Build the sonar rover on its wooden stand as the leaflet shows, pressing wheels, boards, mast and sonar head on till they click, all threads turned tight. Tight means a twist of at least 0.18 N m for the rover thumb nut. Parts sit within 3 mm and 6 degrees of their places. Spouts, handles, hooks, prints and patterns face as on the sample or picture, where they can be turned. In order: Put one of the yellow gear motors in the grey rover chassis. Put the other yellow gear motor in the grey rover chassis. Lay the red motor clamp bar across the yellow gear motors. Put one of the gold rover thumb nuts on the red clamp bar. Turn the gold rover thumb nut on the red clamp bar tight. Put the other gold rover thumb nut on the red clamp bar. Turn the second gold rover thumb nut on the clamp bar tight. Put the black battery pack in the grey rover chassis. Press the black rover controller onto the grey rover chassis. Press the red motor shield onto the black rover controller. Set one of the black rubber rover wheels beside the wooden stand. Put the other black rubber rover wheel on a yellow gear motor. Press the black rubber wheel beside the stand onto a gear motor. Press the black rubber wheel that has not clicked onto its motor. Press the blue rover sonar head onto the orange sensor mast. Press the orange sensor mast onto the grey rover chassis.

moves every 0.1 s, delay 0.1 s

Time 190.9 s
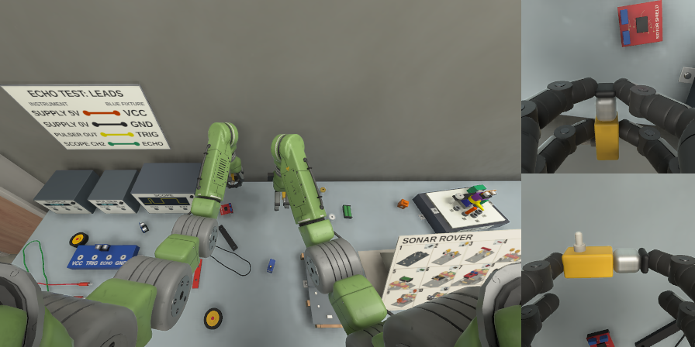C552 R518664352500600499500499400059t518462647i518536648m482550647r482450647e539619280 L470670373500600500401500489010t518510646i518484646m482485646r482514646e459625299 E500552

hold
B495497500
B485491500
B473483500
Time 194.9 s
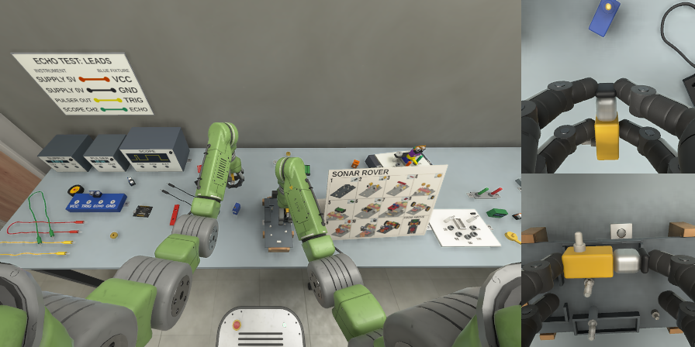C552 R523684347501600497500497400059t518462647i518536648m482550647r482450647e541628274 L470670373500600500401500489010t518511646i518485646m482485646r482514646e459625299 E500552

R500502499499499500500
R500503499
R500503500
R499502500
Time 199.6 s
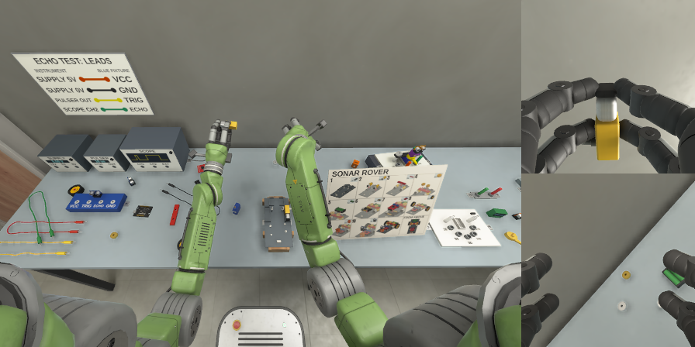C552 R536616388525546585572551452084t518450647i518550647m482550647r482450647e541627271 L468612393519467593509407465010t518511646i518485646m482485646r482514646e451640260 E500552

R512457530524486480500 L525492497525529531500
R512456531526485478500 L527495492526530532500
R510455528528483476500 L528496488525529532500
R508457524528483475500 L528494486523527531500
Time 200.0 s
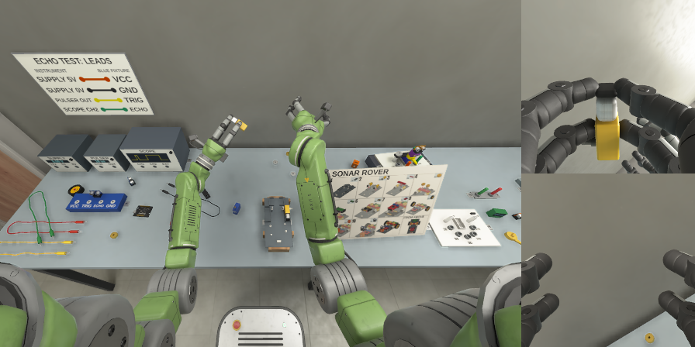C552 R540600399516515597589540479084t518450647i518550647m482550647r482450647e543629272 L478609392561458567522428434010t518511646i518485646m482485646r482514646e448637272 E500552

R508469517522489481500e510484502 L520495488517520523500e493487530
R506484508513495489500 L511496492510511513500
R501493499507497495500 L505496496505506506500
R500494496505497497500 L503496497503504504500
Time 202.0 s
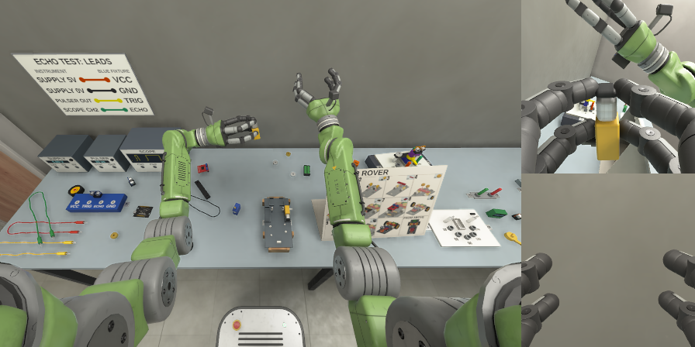C552 R541579408476459588597486520084t518450647i518550647m482550647r482450647e552611278 L495605384599493509508478403010t518511646i518485646m482485646r482514646e443618306 E500552

R486502486533483467500 L524456516517519526500
R483512479533483466500 L519459515512513520500
R479520473533482466500 L512466510508508513500
R477527472533483466500 L506480504504504506500
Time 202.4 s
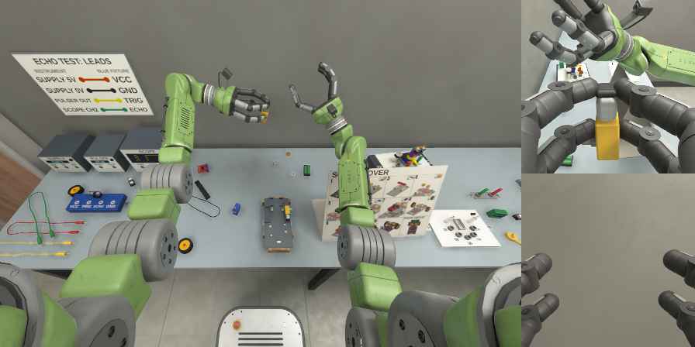C552 R533581401436447555573435522084t518450647i518550647m482550647r482450647e559613291 L503590389596526487487498401010t518511646i518485646m482485646r482514646e446590322 E500552

R475532476532484467500
R478529484526486472500 L499498498
R483520492519489478500
R489510496511493486500
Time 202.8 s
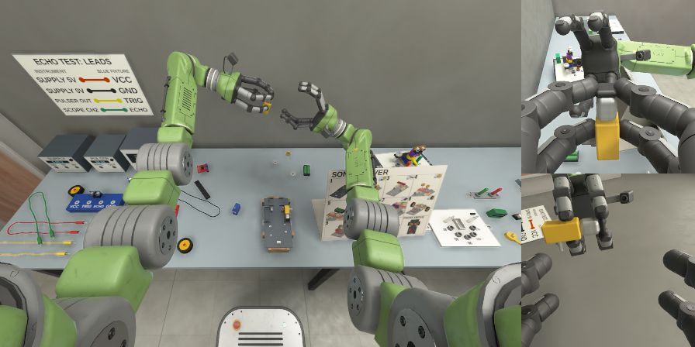C552 R524593393409464521537407501084t518450647i518550647m482550647r482450647e563607305 L504587390595529485485500401010t518511646i518485646m482485646r482514646e447586324 E500552

hold
hold
hold
hold
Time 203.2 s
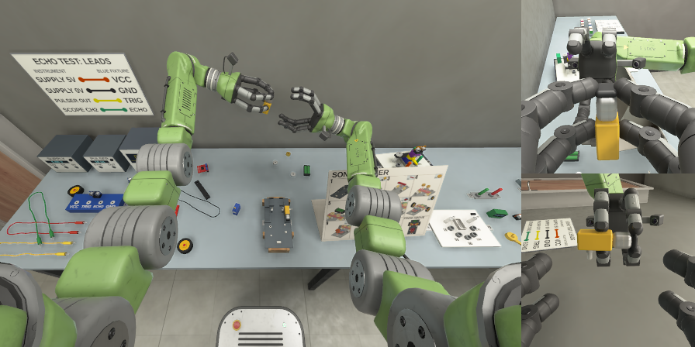C552 R522595392406471515529404496084t518450647i518550647m482550647r482450647e564606307 L504587390595529485485500401010t518511646i518485646m482485646r482514646e447586323 E500552

hold
R499500499
L499500498
hold
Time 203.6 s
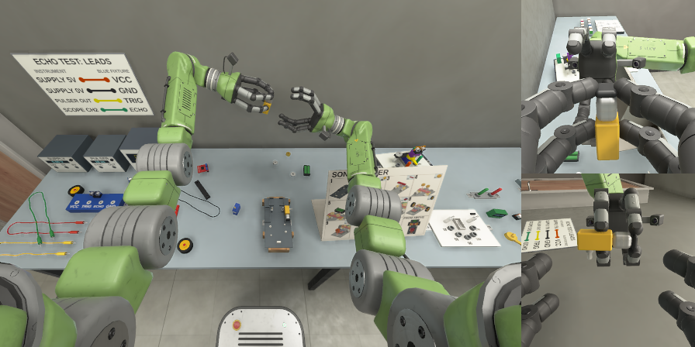C552 R522595392405471515529404496084t518450647i518550647m482550647r482450647e564605307 L504587390595529485485500401010t518511646i518485646m482485646r482514646e447586323 E500552

hold
R498498498
R493497499498500500500
R487496499496499500500
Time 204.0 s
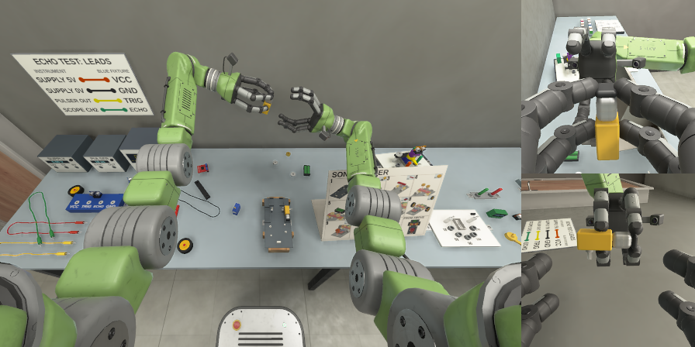C552 R521595392405471515529404497084t518450647i518550647m482550647r482450647e563606307 L504587390595529485485500401010t518511646i518485646m482485646r482514646e447586323 E500552

R482495500496499500500
R480493502
R479493502
R480493502
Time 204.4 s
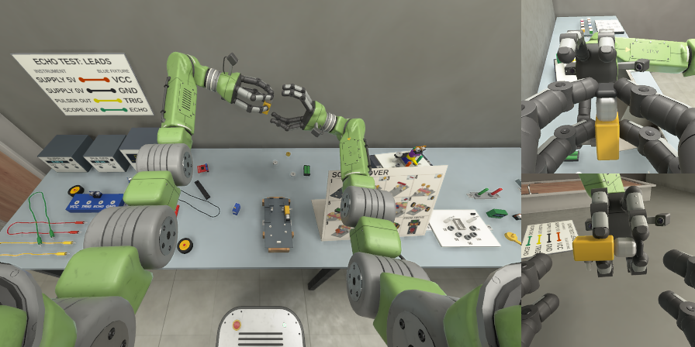C552 R513593393405471515529404501084t518450647i518550647m482550647r482450647e560605307 L504587390595529485485500401010t518511646i518485646m482485646r482514646e447586323 E500552

R483494501
R488495500
R494497499
hold
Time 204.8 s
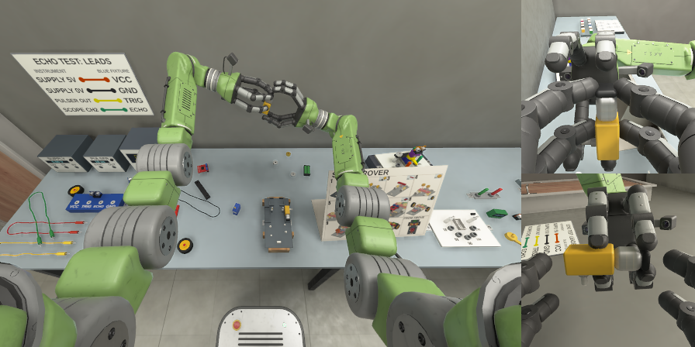C552 R508591394405471515529404501084t518450647i518550647m482550647r482450647e557605307 L504587390595529485485500401010t518511646i518485646m482485646r482514646e447586323 E500552

hold
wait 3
R500499497
hold
hold
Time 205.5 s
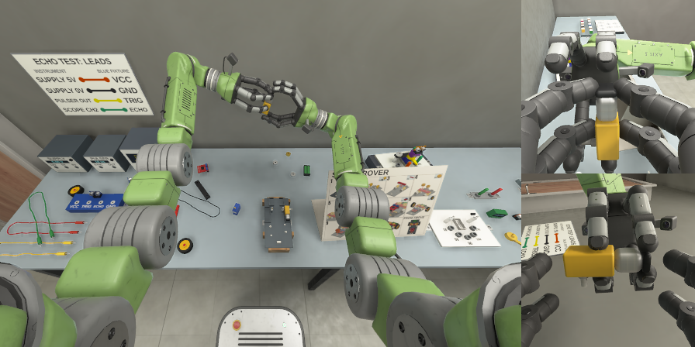C552 R508591394405471515529404501084t518450647i518550647m482550647r482450647e557606307 L504587390595529485485500401010t518511646i518485646m482485646r482514646e447586323 E500552

hold
Rt500511500i500487500
hold
Ri500487500
Ri500489500
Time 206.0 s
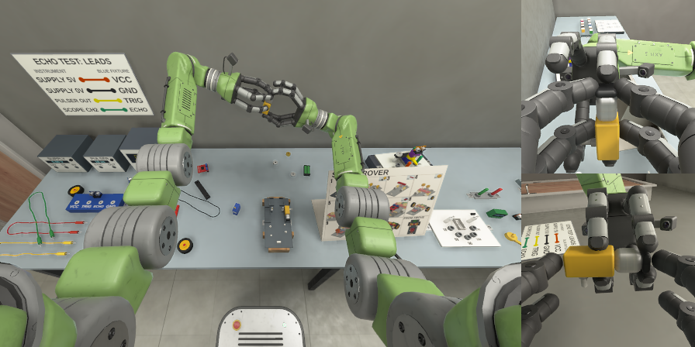C552 R508591394405471515529404501063t518460647i518539647m482550647r482450647e557606307 L504587390595529485485500401010t518511646i518485646m482485646r482514646e447586323 E500552

Ri500489500
Rt500502500i500488499
Rt500503499i500488498 L500498497
Rt500505499
Rt500506499
Rt500507499
Rt500508499
hold
Lt500488495i500518492m500518492r500483493
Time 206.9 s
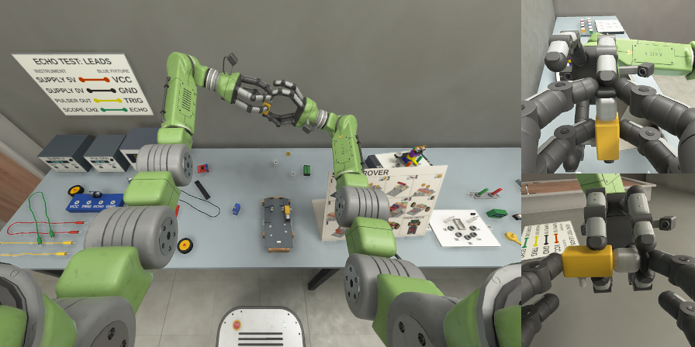C552 R508591394405471515529404501059t518461646i518537647m482550647r482450647e557605307 L504587390595529485485500401011t518511647i518484646m482485646r482515646e447587323 E500552

Lt500496498i500506498m500507498r500494498
Lt500501500i500499500m500499500r500501500
R500500498500500500500 Lt500501500i500499500m500499500r500501500
Lt500502500i500499500m500499500r500501500
Lt500502500i500498500m500498500r500502500
Lt500507500i500495500m500495500r500506500
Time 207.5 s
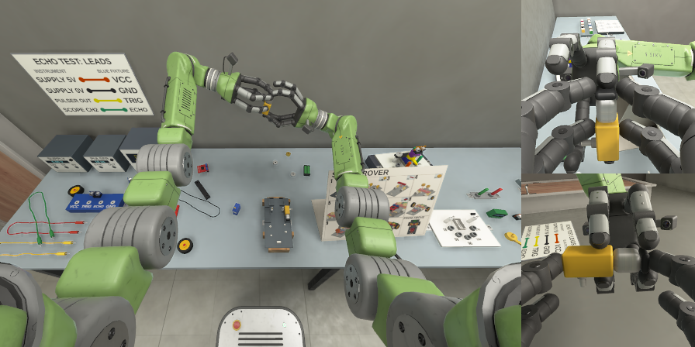C552 R508592394405471515529404501059t518461646i518537647m482550647r482450647e557606307 L504587390595529485485500401016t518514647i518482646m482482647r482517646e447587323 E500552

Rt500499501 Lt500511500i500491500m500490500r500510500
Li500494500m500493500r500507500
Rt500500501 Lm500497500r500503500
Rt500505500
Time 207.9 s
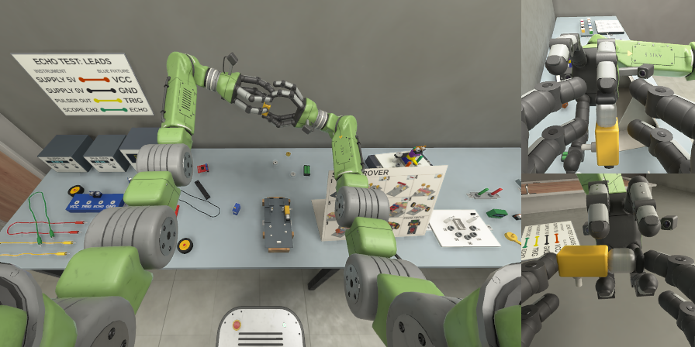C552 R508591394405471515529404501060t518456647i518532647m482550647r482450647e557606307 L504587390595529485485500401033t518524647i518475646m482475647r482525646e447587323 E500552

Rt500510499
Rt500514498 L499499498
L494498499
L487496500
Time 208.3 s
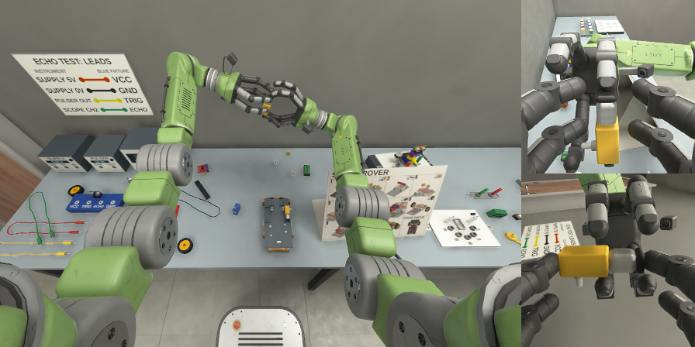C552 R508591394405471515529404501059t518459647i518535647m482550647r482450647e557606307 L503586390595529485485500401034t518525647i518475646m482475647r482525646e447586323 E500552

Rt500503500 L480494501
L477492501
Rt500504499 L479493501
Rt500507499 L485495500
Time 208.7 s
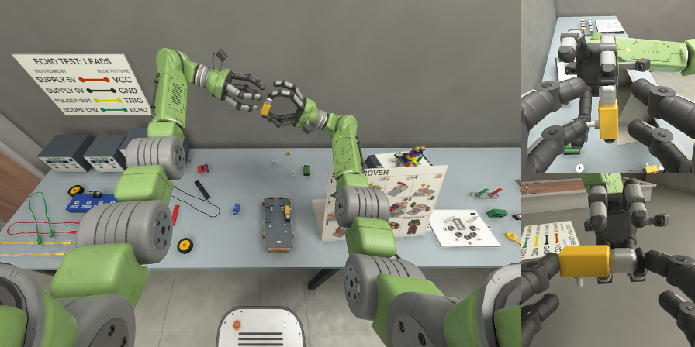C552 R508591394405471515529404501060t518458647i518534647m482550647r482450647e558606307 L495584391595529485485500401034t518525647i518475646m482475647r482525646e443581324 E500552

Rt500510499
Rt500513498
hold
L500499497
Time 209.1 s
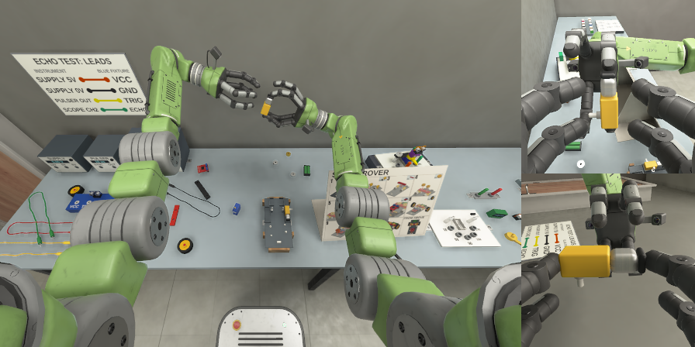C552 R508591394405471515529404501059t518460646i518535647m482550647r482450647e557606307 L493584392595529485485500401034t518525647i518475646m482475647r482525646e442579325 E500552

R499500498 L499500496500500501500
R499507493503501496500 L493506494499499502500
R498518487506502491500 L487514490497499504500
R498530479512503482500 L477524486493497507500
